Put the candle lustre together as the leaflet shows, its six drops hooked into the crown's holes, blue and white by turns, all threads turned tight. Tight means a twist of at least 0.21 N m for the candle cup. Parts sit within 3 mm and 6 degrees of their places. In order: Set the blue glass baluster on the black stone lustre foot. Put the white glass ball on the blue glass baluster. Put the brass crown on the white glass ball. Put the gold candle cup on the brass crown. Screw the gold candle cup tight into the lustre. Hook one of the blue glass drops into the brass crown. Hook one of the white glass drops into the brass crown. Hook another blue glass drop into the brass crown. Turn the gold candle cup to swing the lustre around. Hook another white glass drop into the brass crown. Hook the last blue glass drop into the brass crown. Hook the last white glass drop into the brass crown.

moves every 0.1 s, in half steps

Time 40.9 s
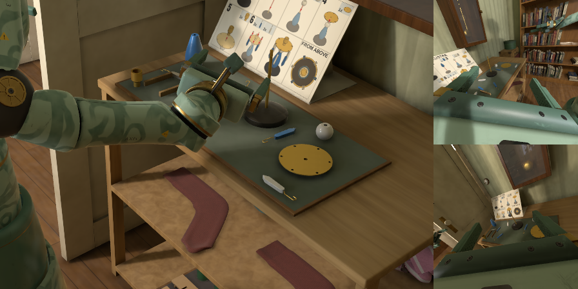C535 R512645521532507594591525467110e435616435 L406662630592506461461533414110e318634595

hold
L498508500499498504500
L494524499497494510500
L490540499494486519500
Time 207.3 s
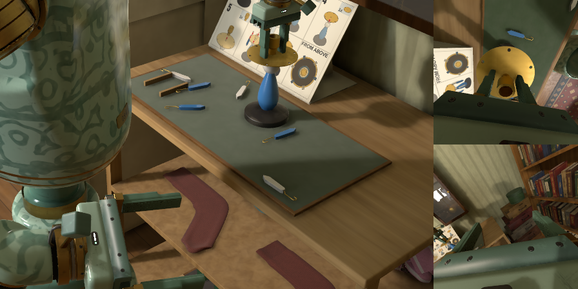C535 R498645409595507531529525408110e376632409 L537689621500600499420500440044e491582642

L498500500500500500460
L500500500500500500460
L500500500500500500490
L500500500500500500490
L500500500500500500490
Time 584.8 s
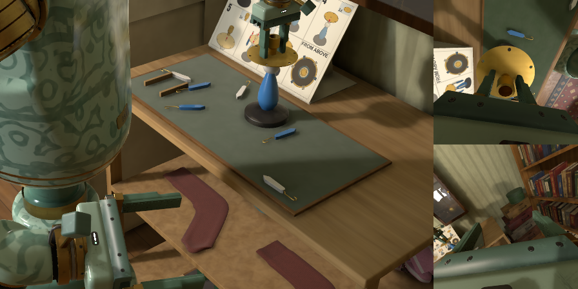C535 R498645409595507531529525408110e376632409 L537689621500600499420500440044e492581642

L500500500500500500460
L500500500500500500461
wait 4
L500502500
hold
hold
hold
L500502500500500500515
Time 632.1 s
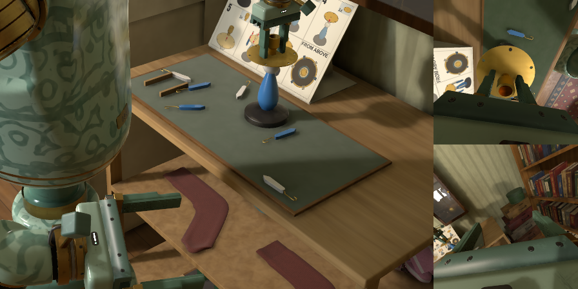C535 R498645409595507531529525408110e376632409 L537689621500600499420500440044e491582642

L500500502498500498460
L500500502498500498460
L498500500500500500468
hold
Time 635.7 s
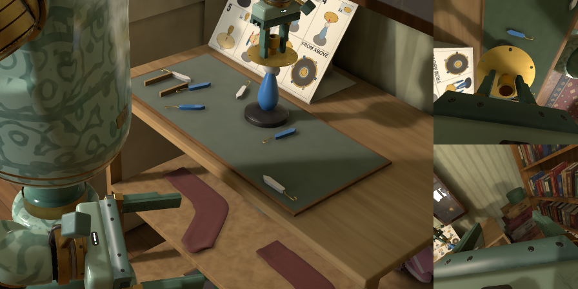C535 R498645409595507531529525408110e376632409 L537689622500600499420500440044e491582642

L500500500500500500460
L500500500500500500460
L500500500500500500461
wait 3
L500502500
hold
hold
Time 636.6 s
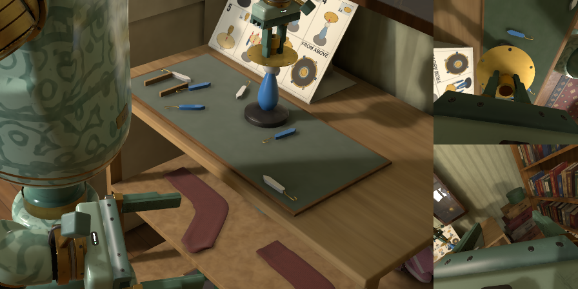C535 R498645409595507531529525408110e376632409 L537689621500600499420500440029e491582642

L500502500500500500515
hold
hold
hold
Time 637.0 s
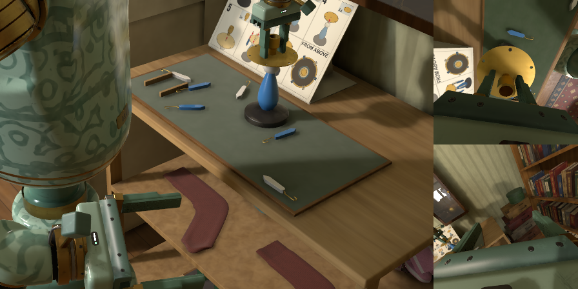C535 R498645409595507531529525408110e376632409 L537689622500600499420500440044e491582642

L500500500500500500460
L500500500500500500460
L500500500500500500471
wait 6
L500502500
hold
hold
L500502500500500500515
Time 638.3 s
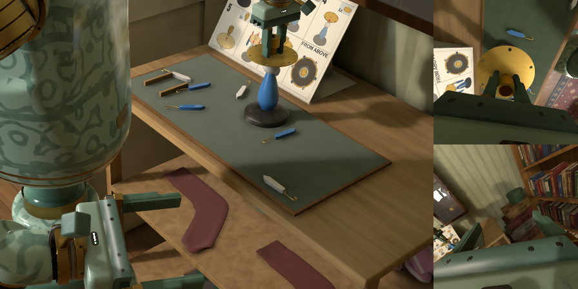C535 R498645409595507531529525408110e376632409 L537689621500600499420500440029e492582642

hold
hold
L498500500
L498500500498500500460
L500500500498500500460
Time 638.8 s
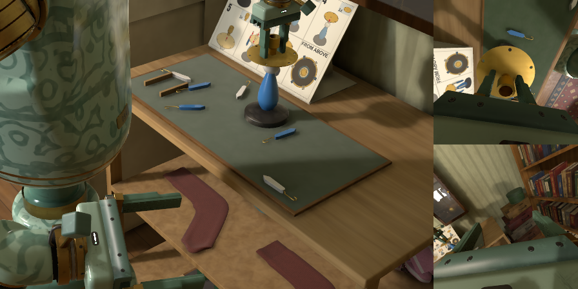C535 R498645409595507531529525408110e376632409 L537689621500600499420499440030e491582642

L500500500500500500471
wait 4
L500502500
hold
hold
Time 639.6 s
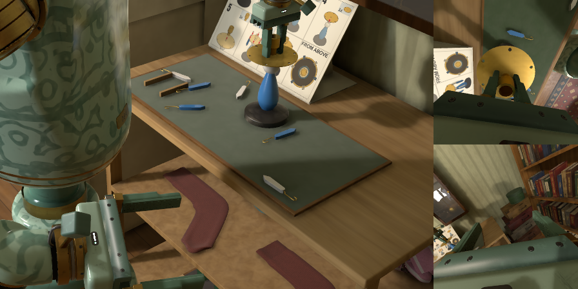C535 R498645409595507531529525408110e376632409 L537689621500600499420499440029e491582642

L500502500500500500515
hold
hold
L500500502
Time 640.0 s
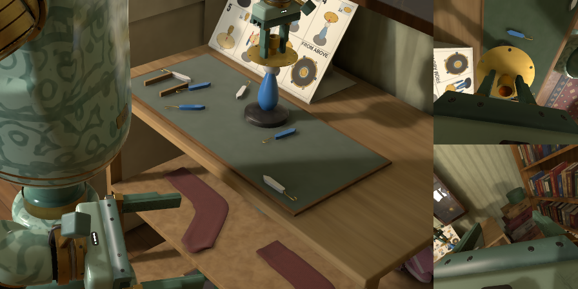C535 R498645409595507531529525408110e376632409 L537689621500600499420499440044e491582642

L500500502500500500460
L500500500500500500460
L498500500500500500470
L500500500
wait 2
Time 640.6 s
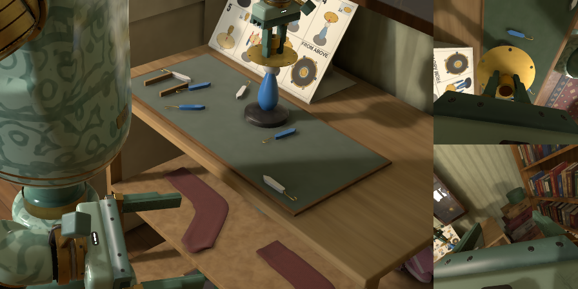C535 R498645409595507531529525408110e376632409 L537689621500600499420500440029e491582642

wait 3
L500502500
hold
hold
L500502500500500500515
hold
L498500500
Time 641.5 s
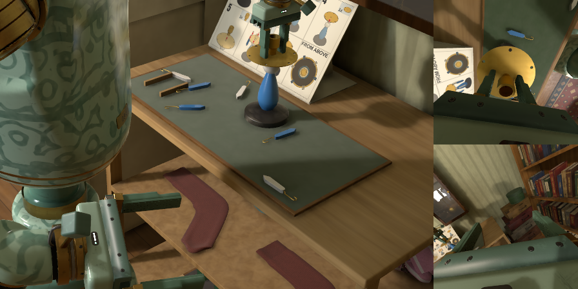C535 R498645409595507531529525408110e376632409 L537689621500600499420500440044e492581642

hold
hold
L500500500500500500460
L500500500500500500460
L500500500500500500461
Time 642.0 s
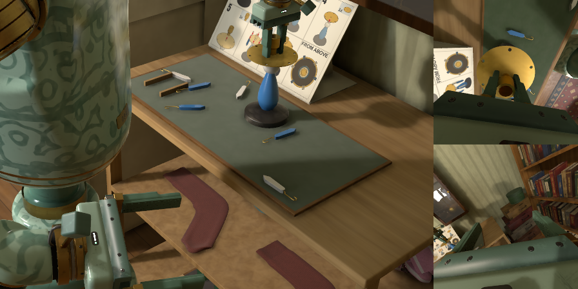C535 R498645409595507531529525408110e376632409 L537689621500600499420500440029e492581642

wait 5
L500502500
hold
hold
L500502500500500500515
hold
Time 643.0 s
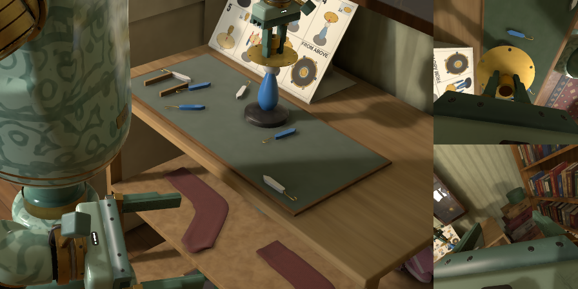C535 R498645409595507531529525408110e376632409 L537689621500600499420500440042e492581642

L500500500
hold
L500500500498500500460
L500500500500500500460
L498500500500500500460
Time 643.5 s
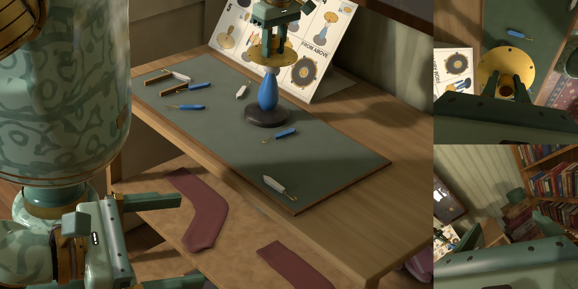C535 R498645409595507531529525408110e376632409 L537689621500600499420499440029e492582642

L500500502500500500490
L500500502500500500490
L500500500500500500490
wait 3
L500502502
hold
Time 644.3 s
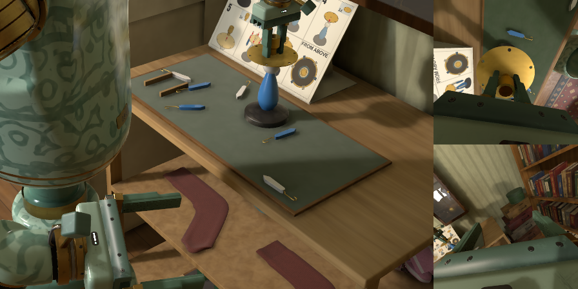C535 R498645409595507531529525408110e376632409 L537689621500600499420499440029e492582642

hold
hold
L500502500500500500515
hold
L498500500
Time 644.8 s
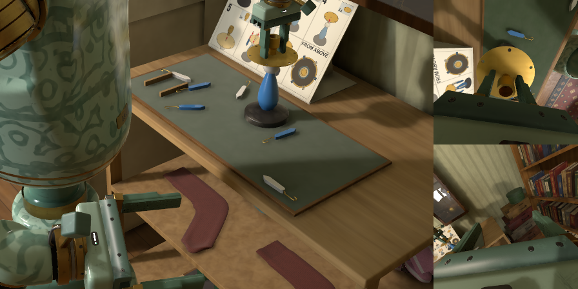C535 R498645409595507531529525408110e376632409 L537689621500600499420500440044e492582642

hold
L500500500500500500460
L500500500500500500460
L500500500500500500465
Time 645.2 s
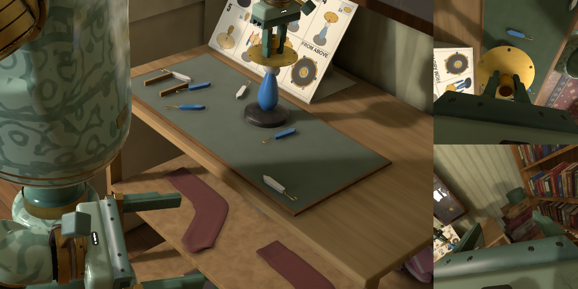C535 R498645409595507531529525408110e376632409 L537689621500600499420500440029e492581642

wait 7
L500502500
hold
hold
L500502500500500500515
hold
L498500502
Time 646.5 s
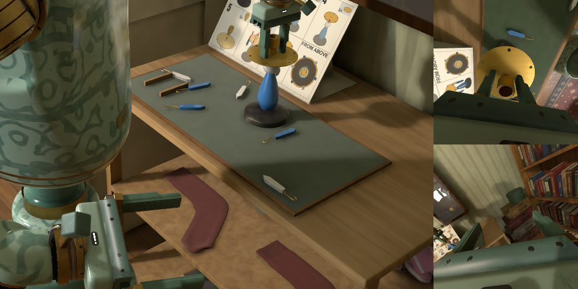C535 R498645409595507531529525408110e376632409 L537689621500600499420500440044e492581642

hold
hold
L500500500
L500500500500500500460
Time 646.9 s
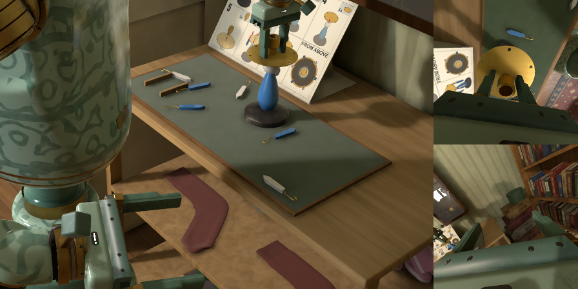C535 R498645409595507531529525408110e376632409 L537689622500600499420500440043e491581642

L500500500500500500460
L500500500500500500470
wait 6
L500502500
hold
hold
L500502500500500500515
L500500500
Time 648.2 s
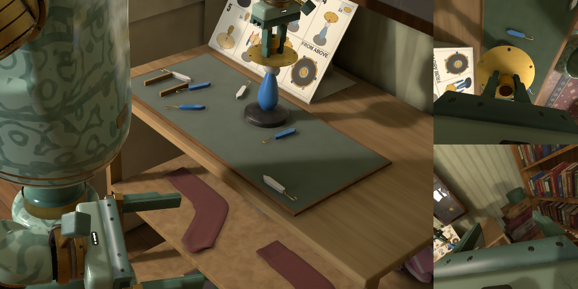C535 R498645409595507531529525408110e376632409 L537689621500600499420500440042e492581642

hold
hold
L500500500500500500460
L500500500500500500460
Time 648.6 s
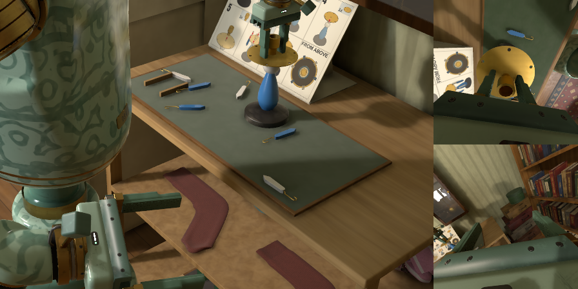C535 R498645409595507531529525408110e376632409 L537689621500600499420500440030e492581642

L500500500500500500470
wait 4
L500502500
hold
hold
L500502500500500500515
hold
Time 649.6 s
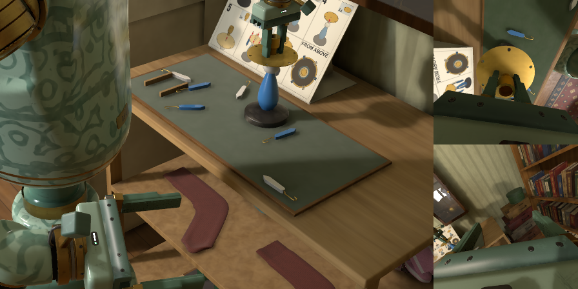C535 R498645409595507531529525408110e376632409 L537689621500600499420500440042e492581642

L500500500
hold
L498500500498500498460
L498500500498500498460
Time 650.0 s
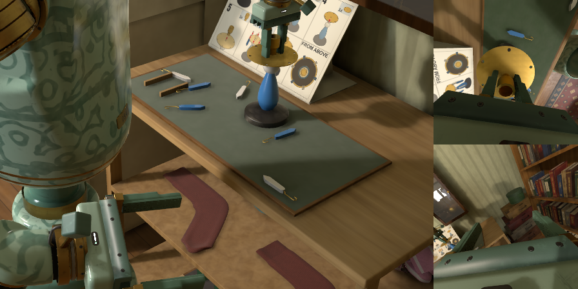C535 R498645409595507531529525408110e376632409 L537689621501600499420500440029e491581642

L500500500500500500467
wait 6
L500502500
hold
hold
L500502500500500500515
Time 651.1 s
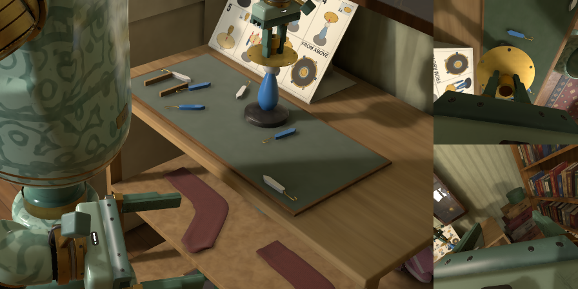C535 R498645409595507531529525408110e376632409 L537689621500600499420500440029e491582642

hold
L498500502
hold
hold
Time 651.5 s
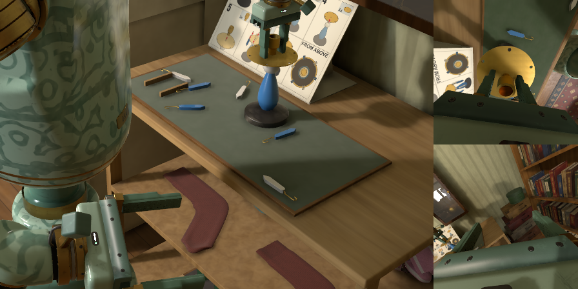C535 R498645409595507531529525408110e376632409 L537689622500600499420500440044e491582642

hold
L500500500500500500460
L500500500500500500460
L500500500500500500460
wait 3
L500500500500500500465
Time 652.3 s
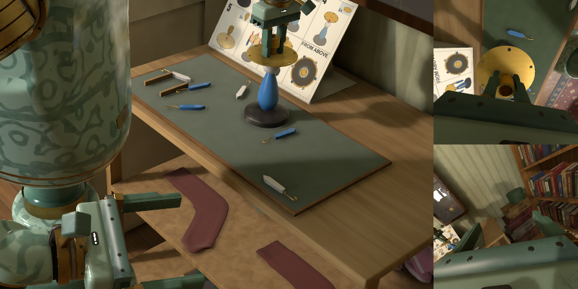C535 R498645409595507531529525408110e376632409 L537689621500600499420500440029e491582642

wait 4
L500502500
hold
hold
L500502500500500500515
hold
L500500500
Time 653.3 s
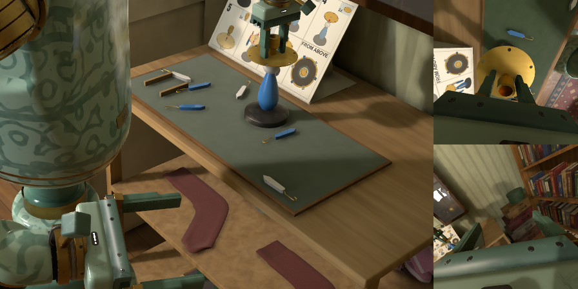C535 R498645409595507531529525408110e376632409 L537689621500600499420500440044e491581642

hold
L500500500500500500460
L500500500500500500460
L500500500500500500465
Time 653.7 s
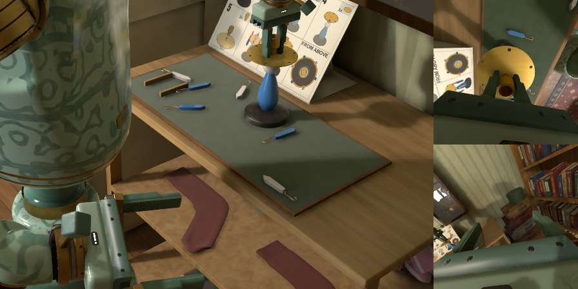C535 R498645409595507531529525408110e376632409 L537689621500600499420500440029e492581642

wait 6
L500502500
hold
hold
L500502500500500500515
hold
hold
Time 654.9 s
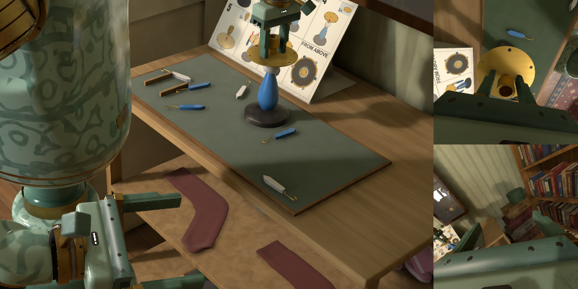C535 R498645409595507531529525408110e376632409 L537689621500600499420500440044e492581642

L498500500
L498500500500500500460
L500500500500500500460
L500500500500500500461
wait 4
L500502500
hold
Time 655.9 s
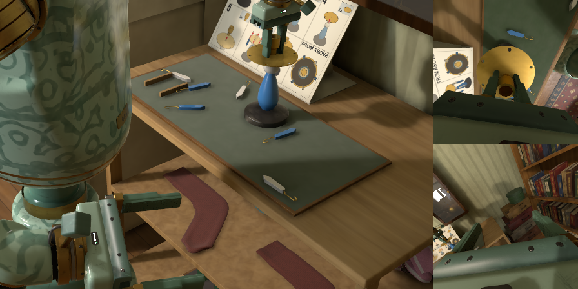C535 R498645409595507531529525408110e376632409 L537689621500600499420500440029e492581642

hold
L500502500500500500515
hold
hold
L498500502
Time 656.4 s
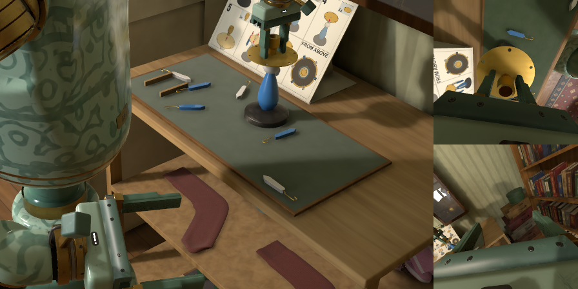C535 R498645409595507531529525408110e376632409 L537689621500600499420500440044e492581642

L498500502500500500460
L500500500500500500460
L500500500500500500471
hold
hold
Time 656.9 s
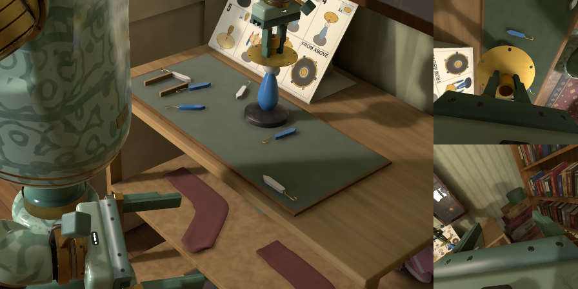C535 R498645409595507531529525408110e376632409 L537689621500600499420500440029e492581642

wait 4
L500502500
hold
hold
L500502500500500500515
hold
L500500500
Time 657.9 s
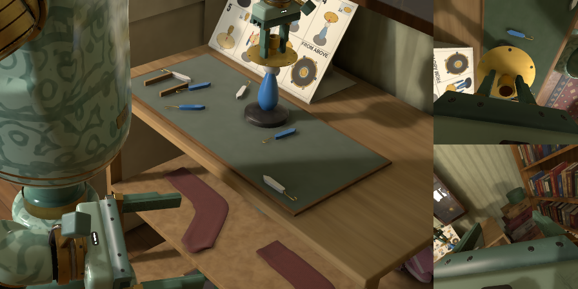C535 R498645409595507531529525408110e376632409 L537689621500600499420500440044e492581642

hold
L500500500500500500460
L500500500500500500460
L500500500500500500465
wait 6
L500502500
hold
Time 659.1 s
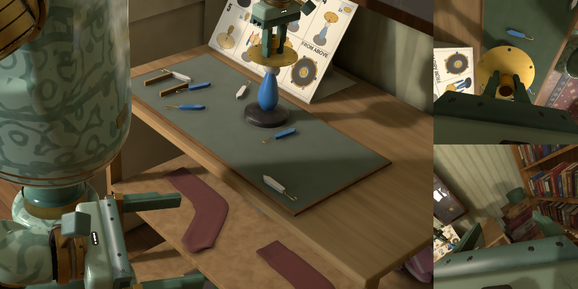C535 R498645409595507531529525408110e376632409 L537689621500600499420500440029e492581642

hold
L500502500498500500515
hold
L500500500
hold
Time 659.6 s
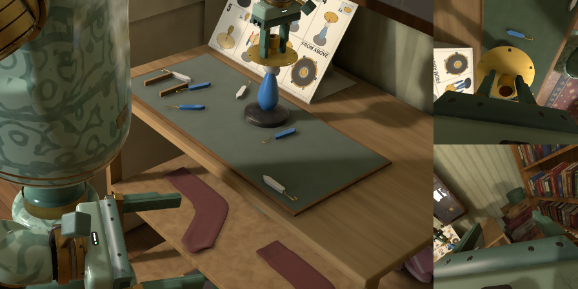C535 R498645409595507531529525408110e376632409 L537689621500600499420499440044e492582642

L498500500500500498460
L498500500500500498460
L500500500500500500461
hold
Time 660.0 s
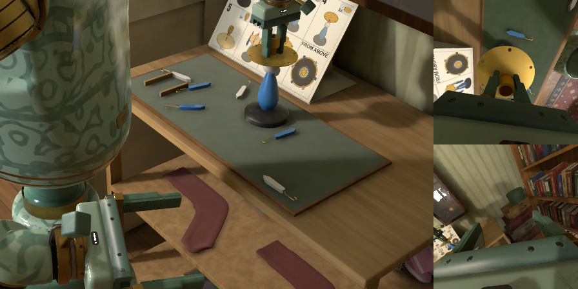C535 R498645409595507531529525408110e376632409 L537689621500600499420500440029e491582642

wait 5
L500502500
hold
hold
L500502500500500500515
hold
L498500502
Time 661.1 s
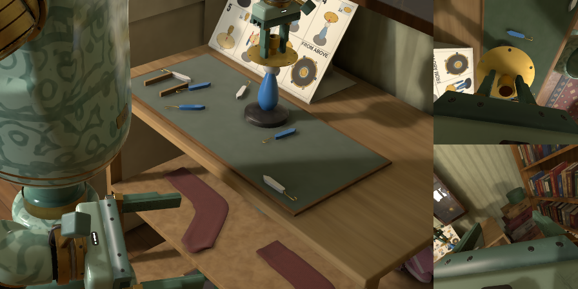C535 R498645409595507531529525408110e376632409 L537689621501600499420500440044e491582642

hold
L500500500500500500460
L500500500500500500460
L500500500500500500460
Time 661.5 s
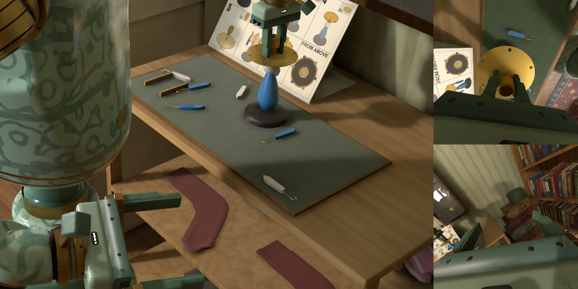C535 R498645409595507531529525408110e376632409 L537689621500600499420500440029e491582642

L500500500500500500490
L500500500500500500490
L500500500500500500490
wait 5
L500502500
hold
hold
L500502500500500500515
hold
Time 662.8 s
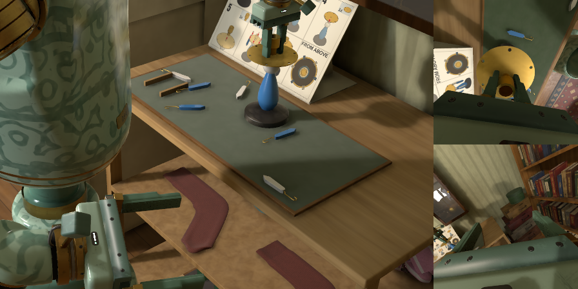C535 R498645409595507531529525408110e376632409 L537689621501600499420500440042e491581642

L500500500
hold
hold
L498500500500500500460
L498500500500500500460
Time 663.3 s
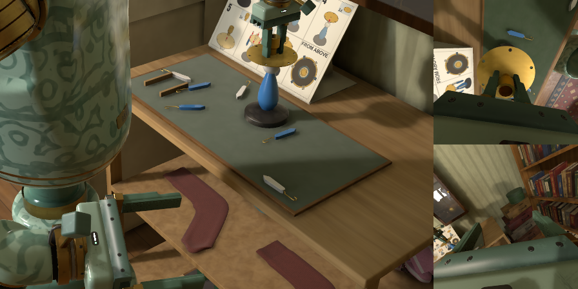C535 R498645409595507531529525408110e376632409 L537689621501600499420500440029e491581642

L500500500500500500471
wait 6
L500502500
hold
hold
L498502502500500500515
hold
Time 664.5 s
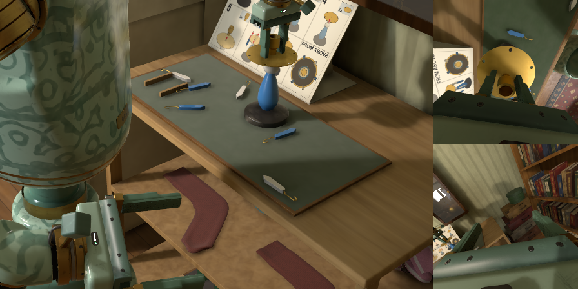C535 R498645409595507531529525408110e376632409 L537689621500600499420500440044e491581642

L500500500
L500500500
hold
L500500500500500500460
L500500500500500500460
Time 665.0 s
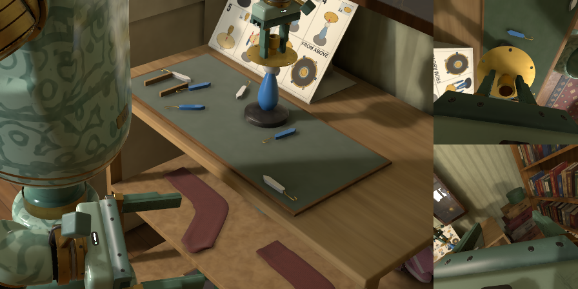C535 R498645409595507531529525408110e376632409 L537689621500600499420500440033e491581642

L500500500500500500467
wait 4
L500502500
hold
hold
L500502500500500500515
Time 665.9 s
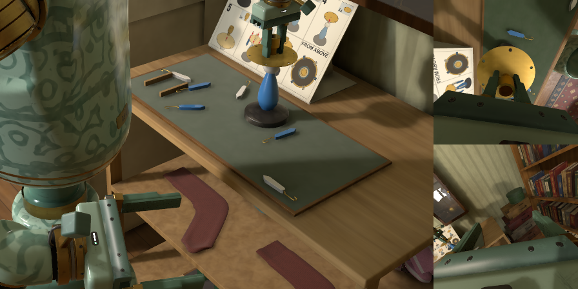C535 R498645409595507531529525408110e376632409 L537689621500600499420500440032e492581642

hold
hold
hold
L500500500500500500460
L500500500500500500460
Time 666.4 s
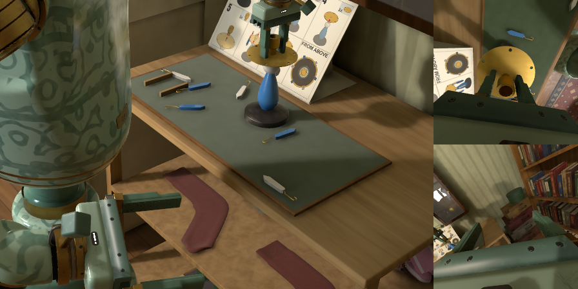C535 R498645409595507531529525408110e376632409 L537689621500600499420500440029e492581642

L500500500500500500471
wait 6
L500502500
hold
hold
L500502500500500500515
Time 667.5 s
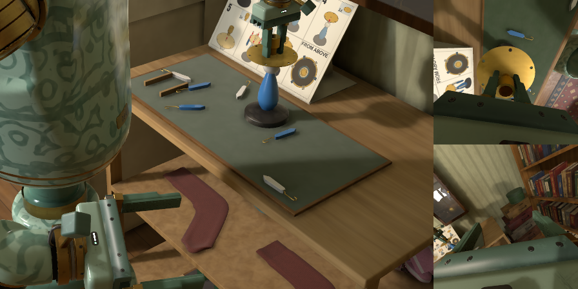C535 R498645409595507531529525408110e376632409 L537689621500600499420500440030e492581642

hold
L498500502
hold
hold
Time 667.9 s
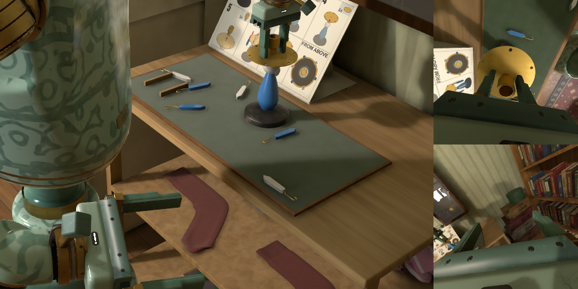C535 R498645409595507531529525408110e376632409 L537689622500600499420500440044e492581642

hold
L500500500500500500460
L500500500500500500460
L500500500500500500460
L500500500500500500490
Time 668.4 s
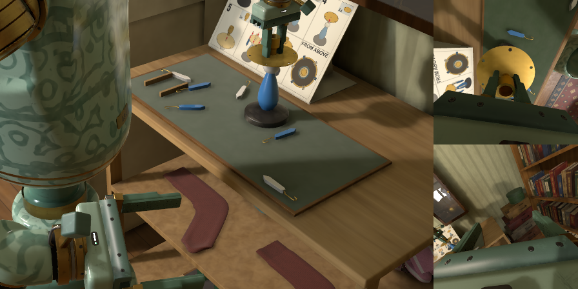C535 R498645409595507531529525408110e376632409 L537689621500600499420500440029e492581642

L500500500500500500490
L500500500500500500490
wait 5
L500502500
hold
hold
L500502500500500500515
hold
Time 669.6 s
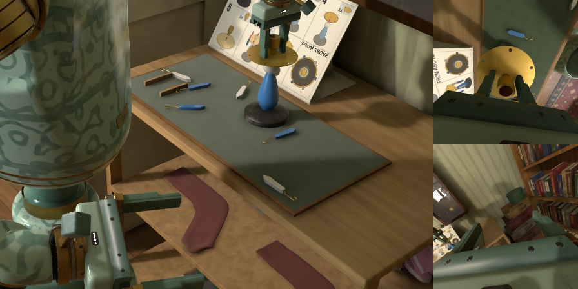C535 R498645409595507531529525408110e376632409 L537689621500600499420500440044e492581642

hold
L498500500
L498500500500500500460
L500500500500500500460
L500500500500500500460
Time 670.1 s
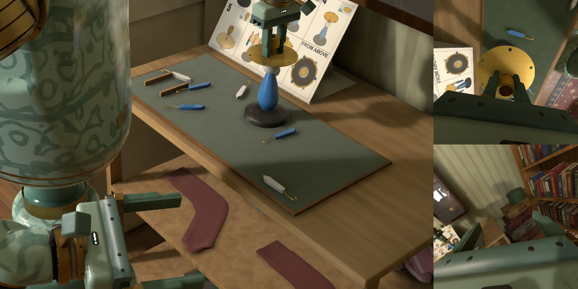C535 R498645409595507531529525408110e376632409 L537689621500600499420500440029e492581642

L500500500500500500490
L500500500500500500490
L500500500500500500490
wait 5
L500502500
hold
hold
L500502500500500500515
hold
L500500500
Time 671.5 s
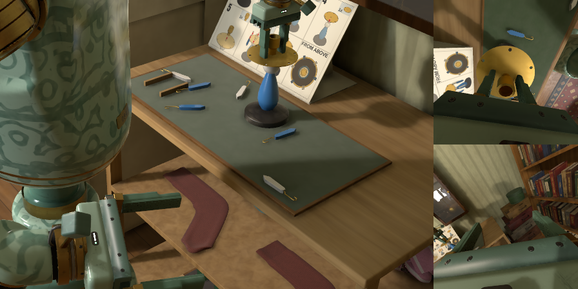C535 R498645409595507531529525408110e376632409 L537689621500600499420500440044e492581642

hold
L500500500500500500460
L500500500500500500460
L500500500500500500461
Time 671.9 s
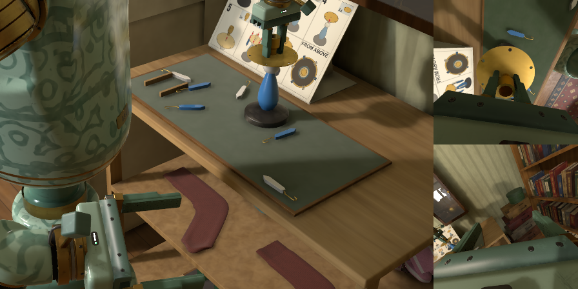C535 R498645409595507531529525408110e376632409 L537689621500600499420500440029e492581642

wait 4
L500502500
hold
hold
L500502500498500500515
hold
hold
